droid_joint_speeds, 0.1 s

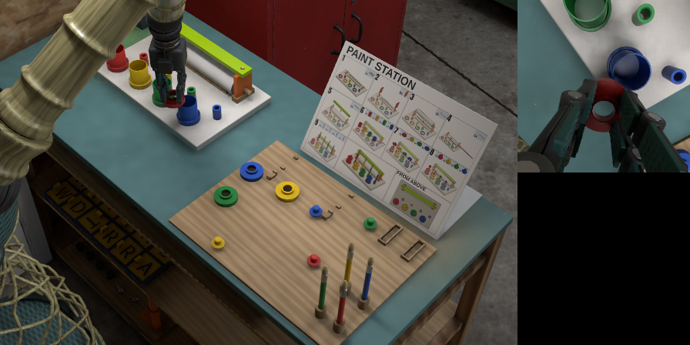R joints 135 12 34 117 -53 -41 20, 625 -31 146, 0 -1 -100, 69 -73 0, 26. Torso joints 619. Base. Camera -153 -1259 1407, 44 51 -73, 76 -65 0

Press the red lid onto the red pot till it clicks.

[-0.11, -0.30, 0.25, -0.25, 0.15, -0.10, 0.15, 1.00, 0.006, 0.000, 0.000, 0.00]
